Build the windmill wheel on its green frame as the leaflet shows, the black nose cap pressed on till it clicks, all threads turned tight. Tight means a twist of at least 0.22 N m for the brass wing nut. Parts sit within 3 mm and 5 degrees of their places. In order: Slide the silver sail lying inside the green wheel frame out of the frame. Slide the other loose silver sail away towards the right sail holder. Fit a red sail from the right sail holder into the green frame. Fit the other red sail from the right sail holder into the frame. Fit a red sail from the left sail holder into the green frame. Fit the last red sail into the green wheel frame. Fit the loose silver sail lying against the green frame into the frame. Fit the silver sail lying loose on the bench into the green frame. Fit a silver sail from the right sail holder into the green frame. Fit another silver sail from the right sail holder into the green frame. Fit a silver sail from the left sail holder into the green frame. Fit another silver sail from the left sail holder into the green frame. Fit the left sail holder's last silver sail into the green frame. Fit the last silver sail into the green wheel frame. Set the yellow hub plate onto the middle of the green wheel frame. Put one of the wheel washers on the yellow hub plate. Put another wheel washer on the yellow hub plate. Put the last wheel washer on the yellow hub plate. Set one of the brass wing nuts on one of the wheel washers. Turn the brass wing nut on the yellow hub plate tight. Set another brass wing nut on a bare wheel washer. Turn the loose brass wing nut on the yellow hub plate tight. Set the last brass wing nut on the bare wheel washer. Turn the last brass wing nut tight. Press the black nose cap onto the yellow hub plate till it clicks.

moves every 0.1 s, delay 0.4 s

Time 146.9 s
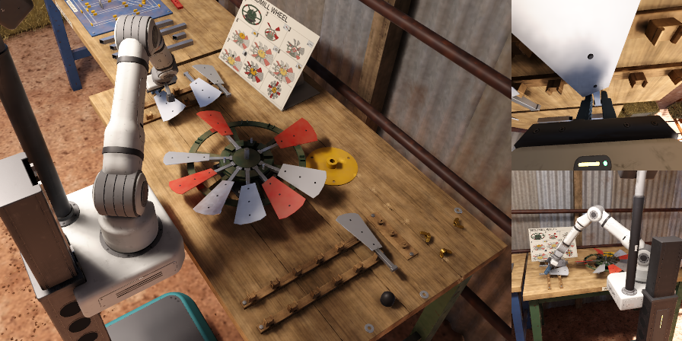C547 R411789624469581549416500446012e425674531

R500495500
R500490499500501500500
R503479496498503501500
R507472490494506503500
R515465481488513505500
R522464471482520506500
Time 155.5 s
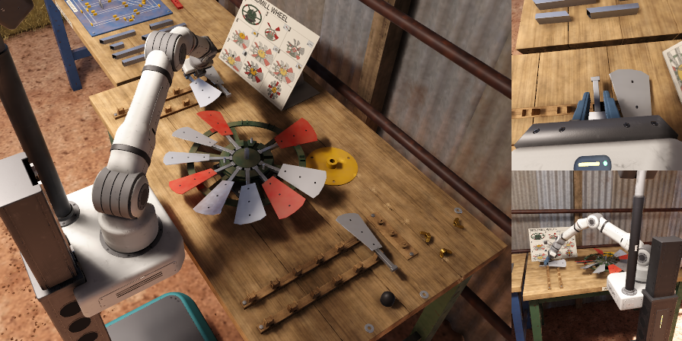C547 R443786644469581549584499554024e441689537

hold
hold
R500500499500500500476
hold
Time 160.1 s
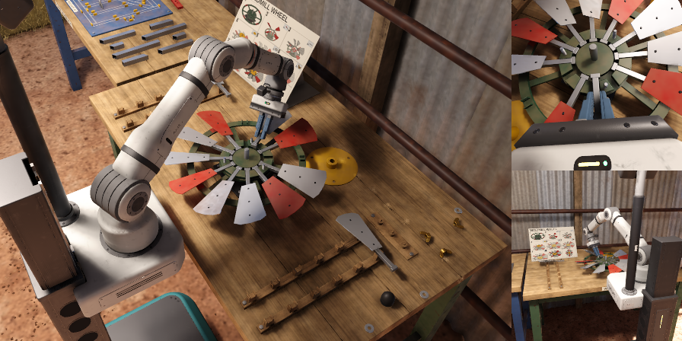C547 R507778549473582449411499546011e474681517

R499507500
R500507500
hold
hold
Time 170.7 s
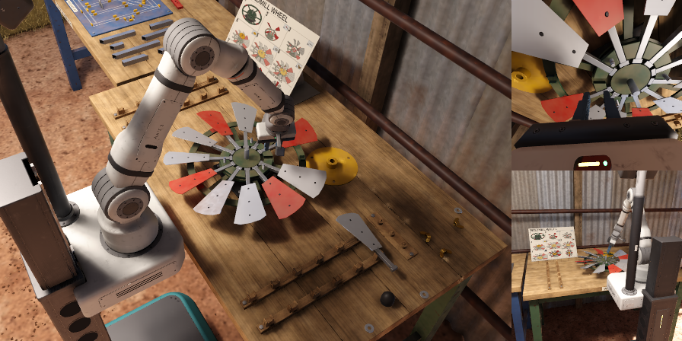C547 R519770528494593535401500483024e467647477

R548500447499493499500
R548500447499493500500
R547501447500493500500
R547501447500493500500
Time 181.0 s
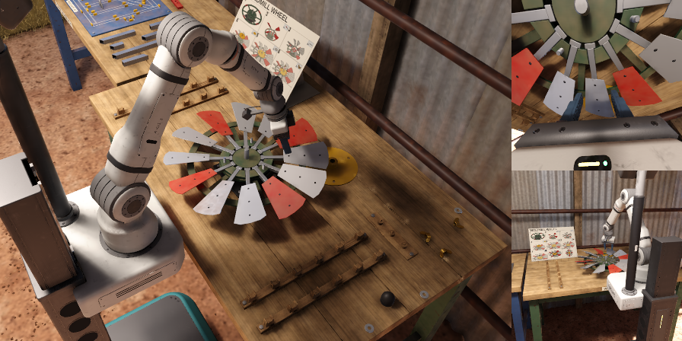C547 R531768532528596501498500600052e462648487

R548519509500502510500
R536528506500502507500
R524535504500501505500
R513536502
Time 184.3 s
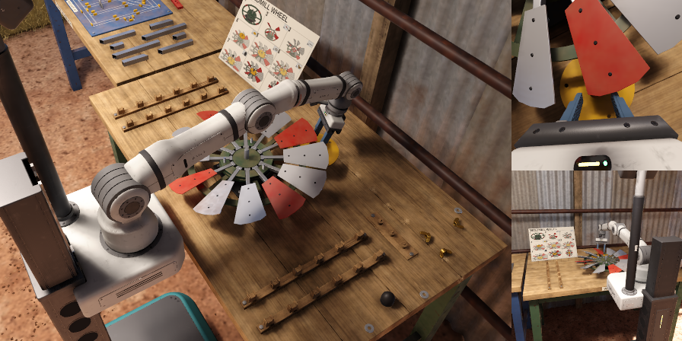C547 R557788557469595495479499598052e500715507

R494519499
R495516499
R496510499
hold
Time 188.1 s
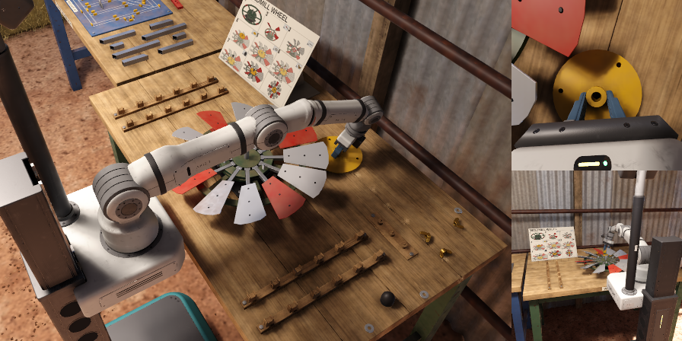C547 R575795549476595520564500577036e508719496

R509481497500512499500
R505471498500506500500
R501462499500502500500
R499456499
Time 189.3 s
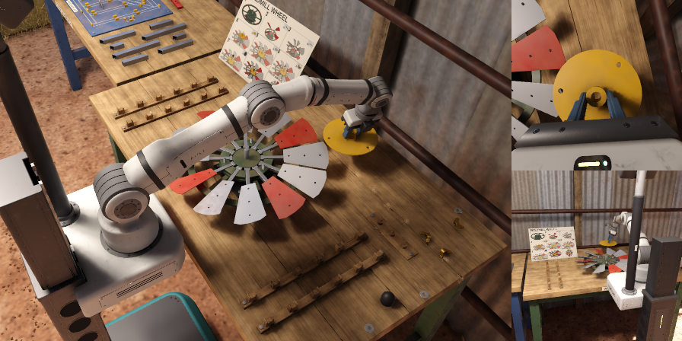C547 R579768544489595530592499539036e504694489

R429494485500498501500
R430495486500497501500
R430496485499497501500
R430496485499497501500
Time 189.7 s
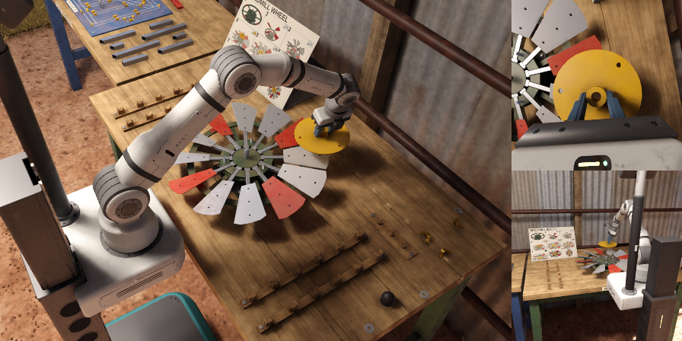C547 R553764540488595529591499542036e489668485

R432499485500497501500
R437502487
R448507489500498501500
R461509492
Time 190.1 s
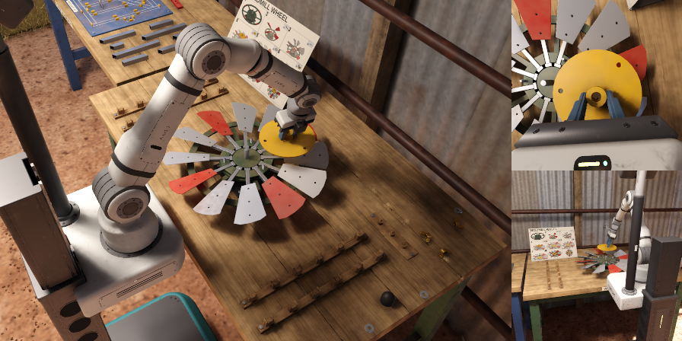C547 R525762534487595528590499544036e472651480

R477510495
R489508498500499500500
R496504499
R499501500
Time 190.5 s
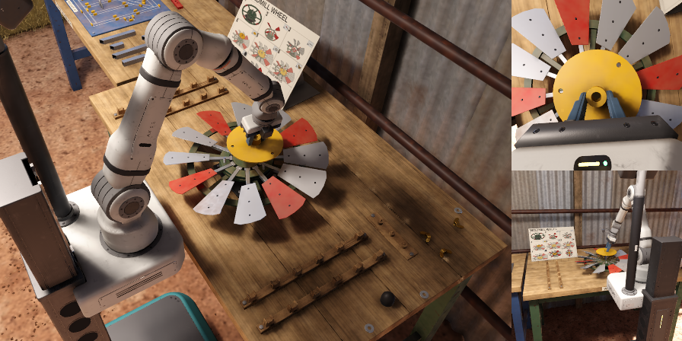C547 R502764530486595528588499547036e458642476

hold
hold
hold
R500500500
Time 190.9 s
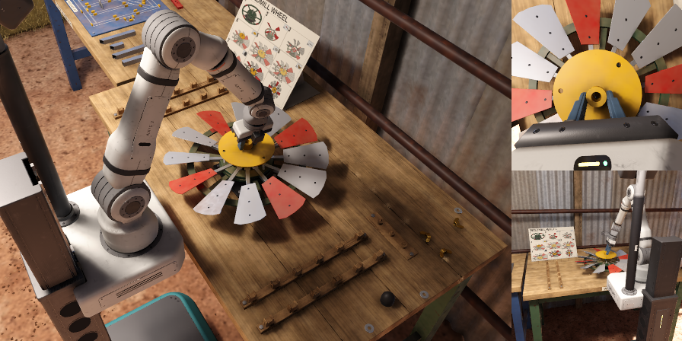C547 R497767529485595528588500548036e457642476

R500501500
R500502500
R500503499
R500506499
R500509499
R500510500
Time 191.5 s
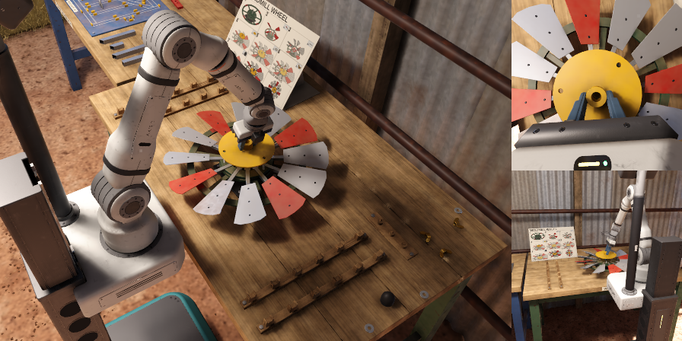C547 R498768529485595528588500548036e457642476

R500509500
R500505500
hold
hold
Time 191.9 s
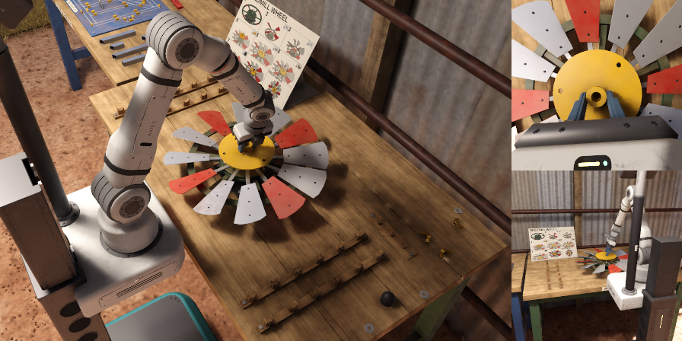C547 R498771529485595528588500548036e459643478

hold
hold
R499498499
R499500499
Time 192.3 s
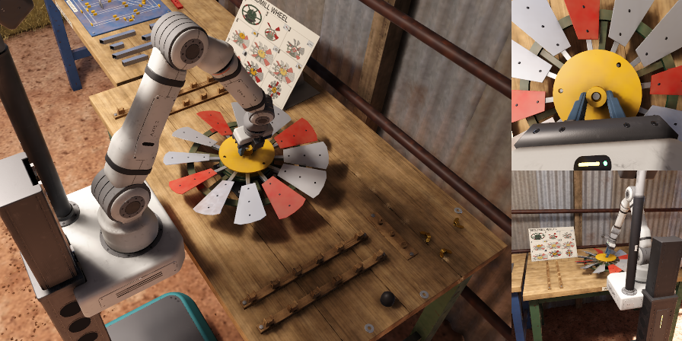C547 R498774529485595528588500548036e460644479

R499502499
R500504500
R500505500
R500506500
R500506499
R500506499
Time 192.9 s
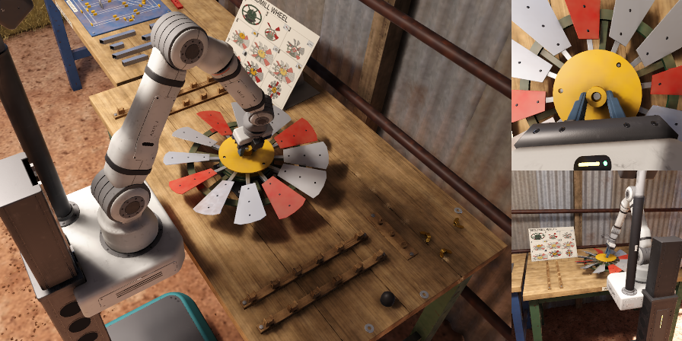C547 R498774529485595528588500548036e461644479

R500505500
R499503500
hold
R500499499500500501500
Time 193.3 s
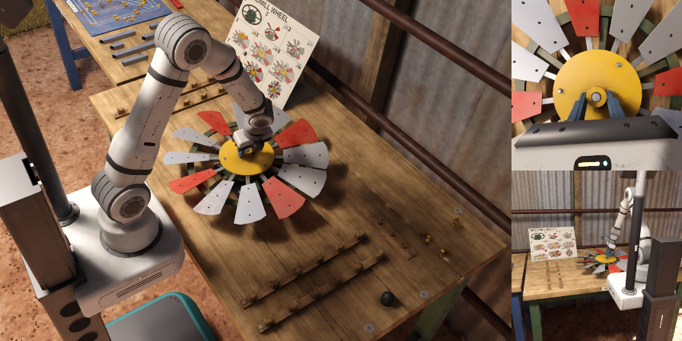C547 R498777529485595528588500548036e462646480

hold
hold
hold
R499500500500500500514
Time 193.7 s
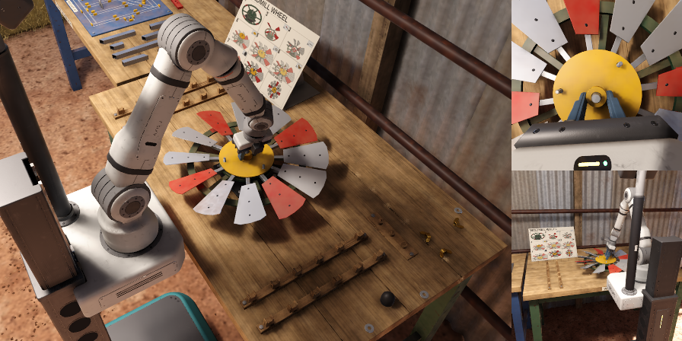C547 R498779529485595528588499548036e463646481

hold
hold
hold
hold
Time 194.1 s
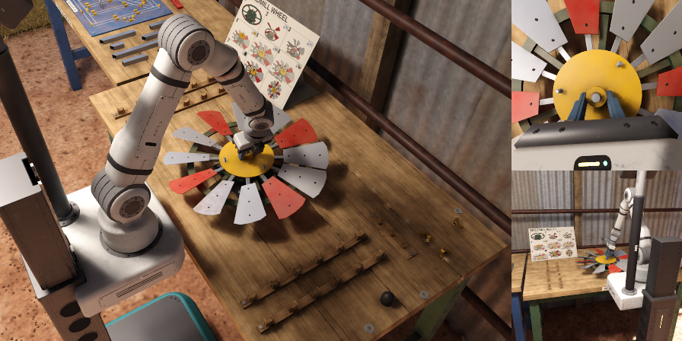C547 R498779529485595528588500548036e464647481

hold
R500500500
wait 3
R500495500
R500489500
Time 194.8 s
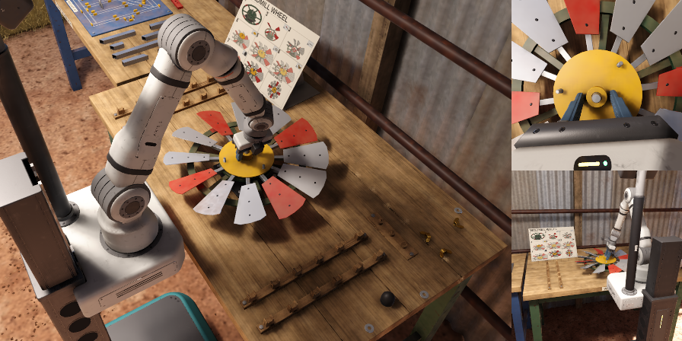C547 R498779529485595528588500548050e464647481

R500479499498496499500
R500471498496492497500
R501462498492484493500
R501458496489477490500
R502461496488472488500
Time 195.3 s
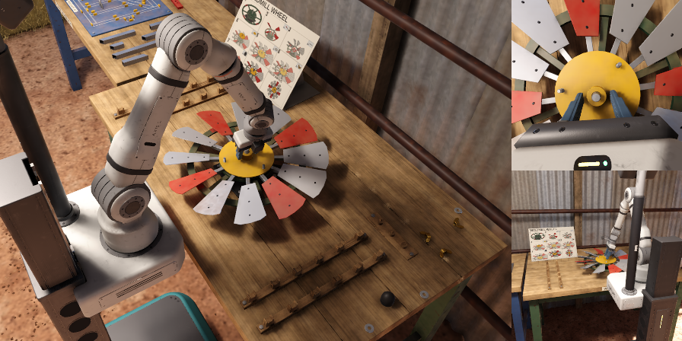C547 R498776529485595528588500548050e463646481

R502468496488473489500
R503478498491479491500
R502486499494487494500
R501494499498493497500
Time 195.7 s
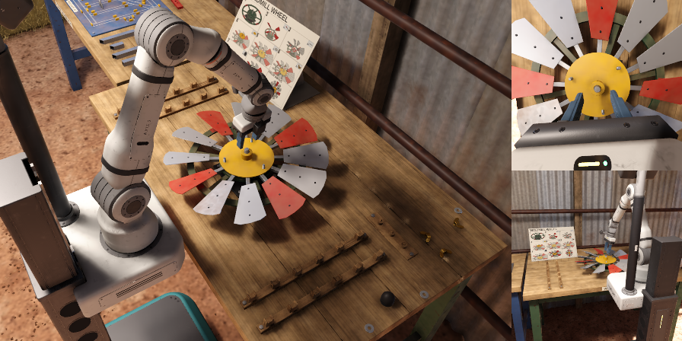C547 R498761528490599513573499568050e453640476

hold
R500500499500500500500
hold
hold
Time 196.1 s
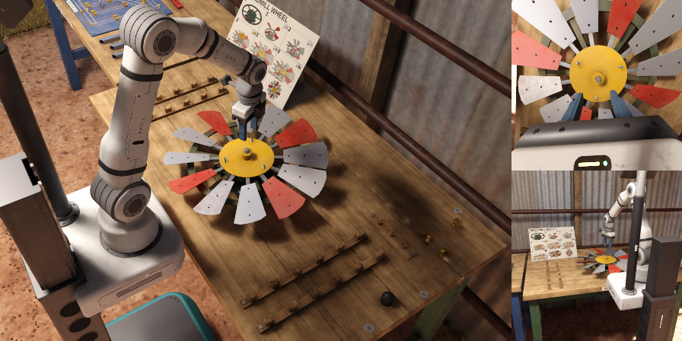C547 R498753527499600500553500585050e447638475

B499500503
B494500511
B487500524
R498499500 B481499541
R497498500 B475500556
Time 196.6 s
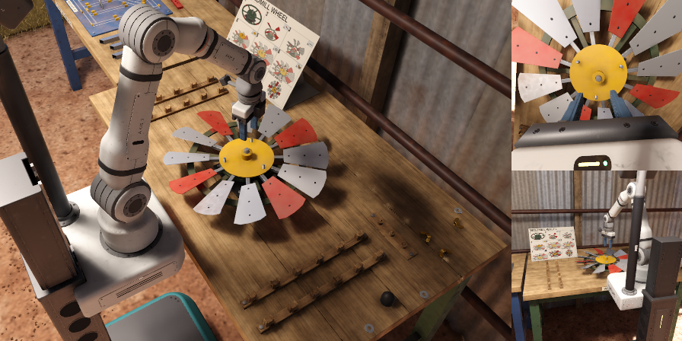C547 R498753527500600500552500585050e446638475

B469500572
R499500500 B463499587
R498499499 B460499599
R499500501 B457499611
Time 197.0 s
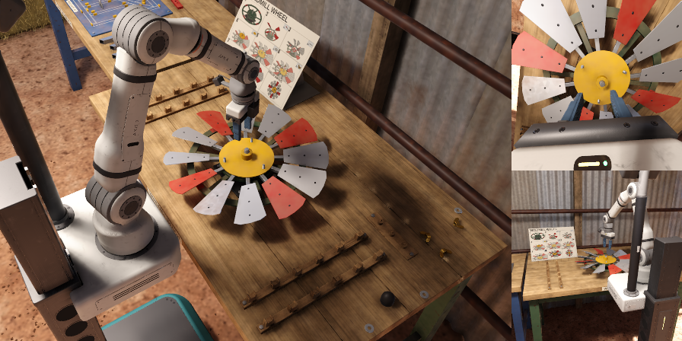C547 R492753527499600500549500587050e442638473

R499500501500499500500 B456498622
R499500500 B455497629
B457498631
B459498630
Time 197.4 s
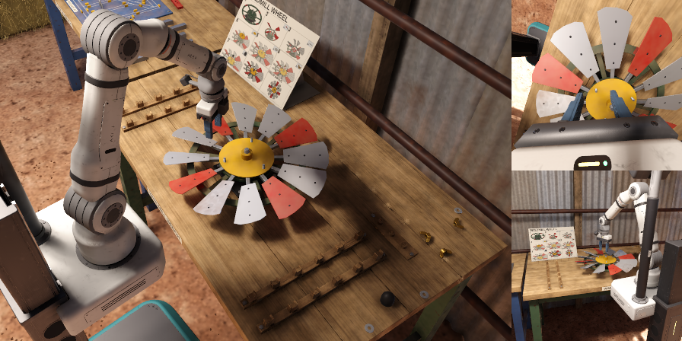C547 R469753529499600500537500593050e426638468

B460496627
B464496617
B470498605
B474497592
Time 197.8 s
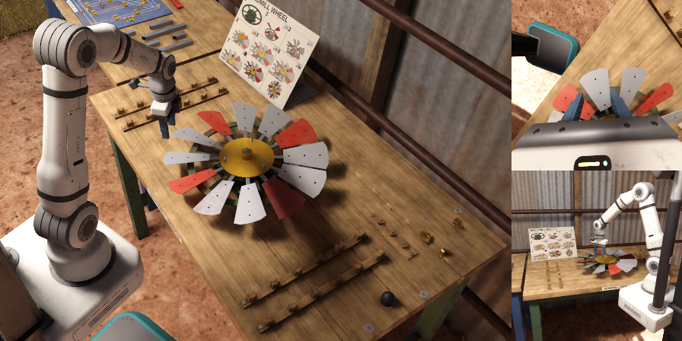C547 R434752528499600500516500599050e405637460

R502500500 B479495572
B486498553
B494498535
R500502503500501500500 B496496515
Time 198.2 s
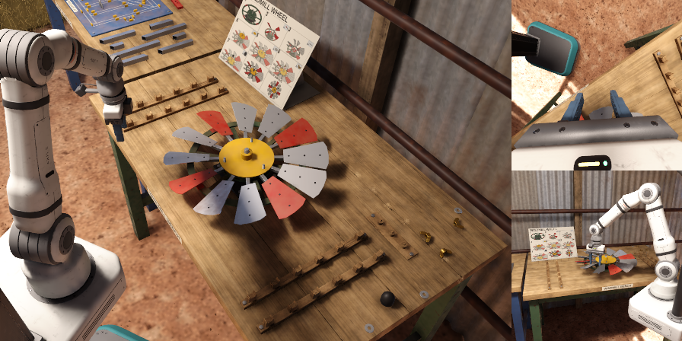C547 R400753524499600500494500600050e388637451

R504499498 B499496502
R502500499 B499497490
B499497478
R501500500 B498497463
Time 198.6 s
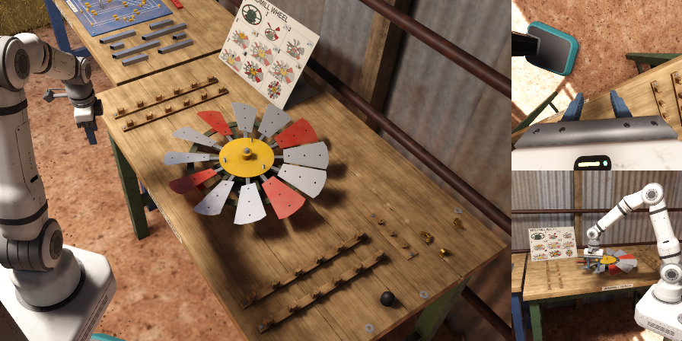C547 R383753521500600500482500598050e380638447

R502500500 B498496450
R501500500 B499496438
B500495429
R501500500 B500495421
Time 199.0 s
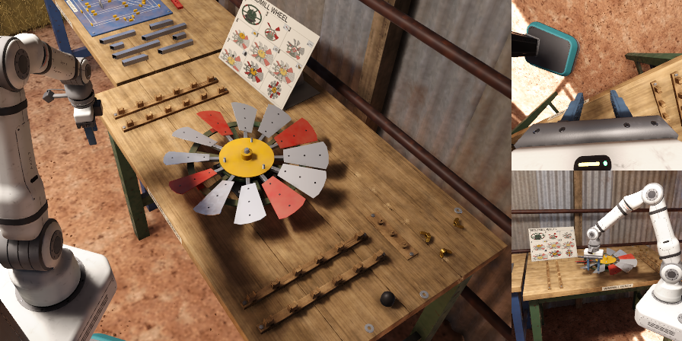C547 R385753521499600500483500599050e380637447

R501500500 B499495414
B499494406
B499493400
R501500500 B498493392
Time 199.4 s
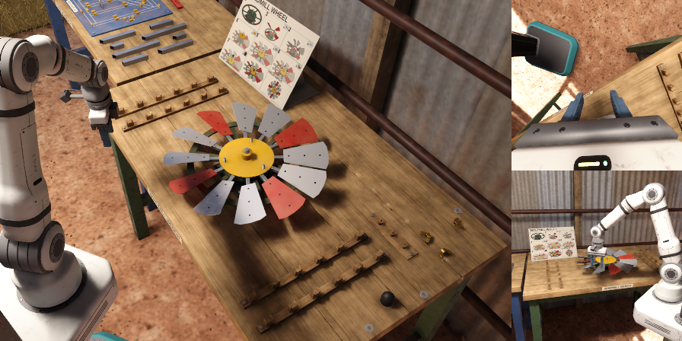C547 R398753519499600500494500600050e385637446

B498491385
B499488383
R503501500 B497489380
B495489376
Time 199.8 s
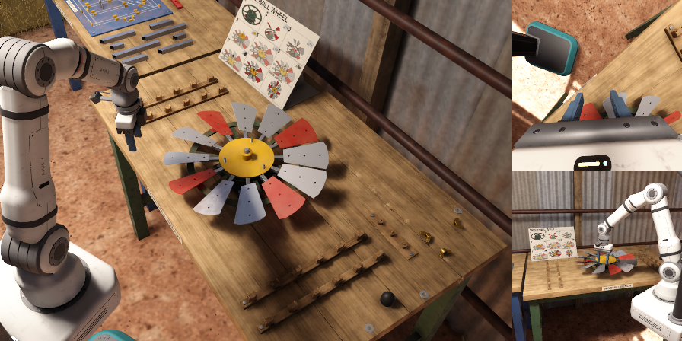C547 R419753514499600501511500599050e393637444

B497484378
B497482379
B493485376
B496480377
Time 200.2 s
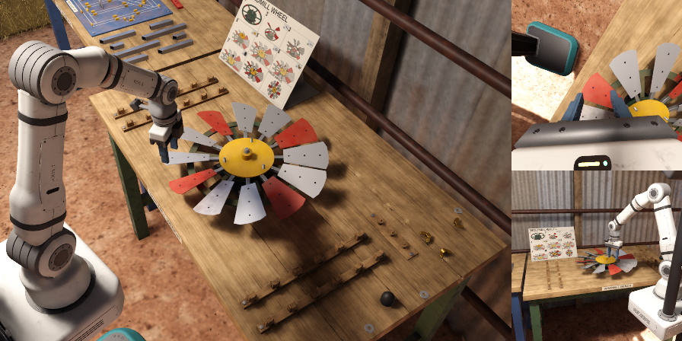C547 R445753501499600501535500594050e403637440

B499474387
R506502497500501501500 B497478387
B499476383
B504470399
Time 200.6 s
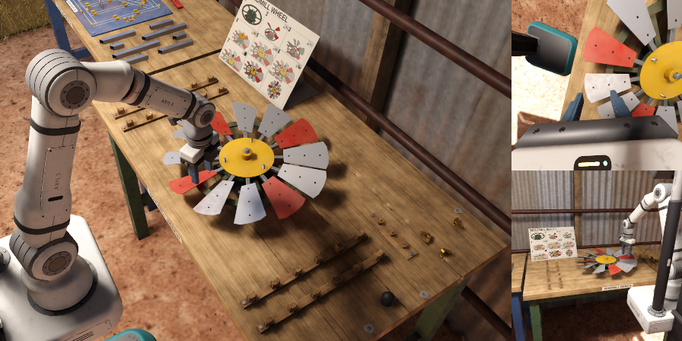C547 R468753481500600501558500581050e412637432

B503473409
B503474408
B506468423
R506503494 B505469437
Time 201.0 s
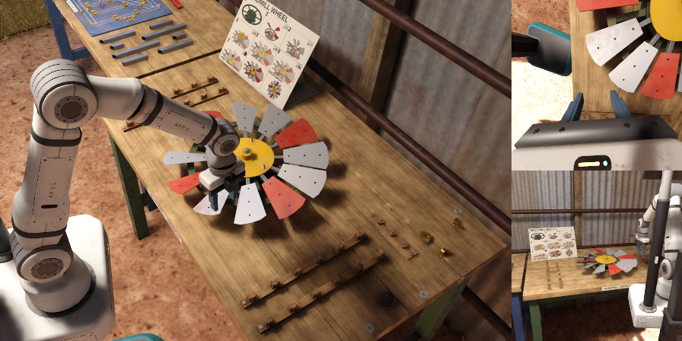C547 R485752455500600500577500563050e419637421

B502472438
R495498506499499499500 B504468444
B503467454
B501468458
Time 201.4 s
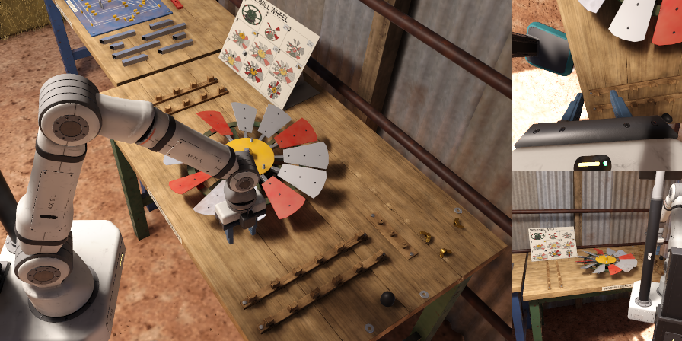C547 R497752428500600501589500545050e424637411

R497498505 B501467464
B502465472
B501466481
B502466490
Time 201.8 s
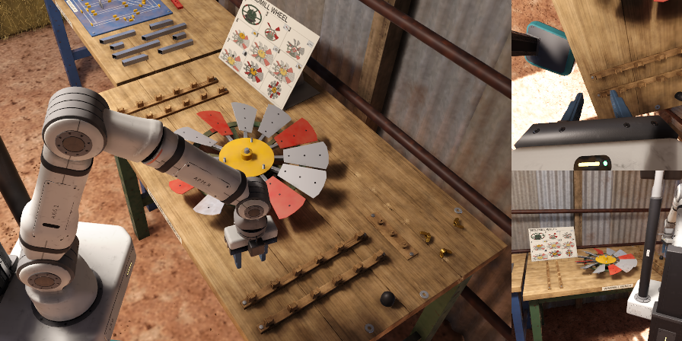C547 R501753412500600501594500533050e426637406

R499499502 B506465504
B512465521
R502501500 B519466545
B525467568
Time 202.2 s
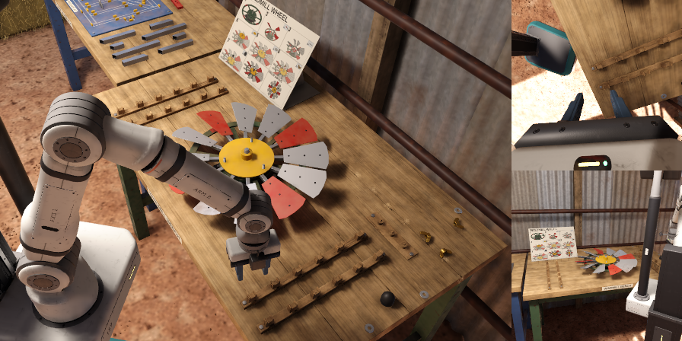C547 R501753405500600500596500527050e427637403

R500500502 B530469589
R500500501 B536472607
R500501502500499500500 B541474622
R500500502 B545477634
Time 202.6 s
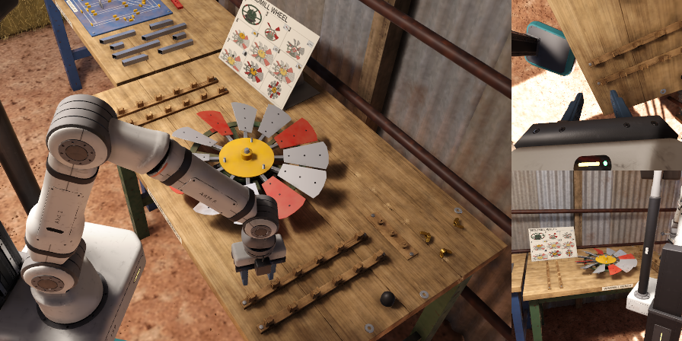C547 R506753403500600500597500526050e431637401

R499500501 B547480642
B549483646
B549486648
R500500501 B548488647
